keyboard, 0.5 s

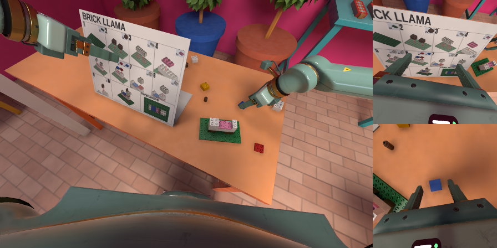R 256 417 332, -29 91 30, 73 0 68, 62. L -236 201 338, 41 71 57, 81 0 -58, 110. Base. Camera 452, 0 88 47, 100 0 0

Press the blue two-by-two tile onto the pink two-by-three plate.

R> a3 f16 w4
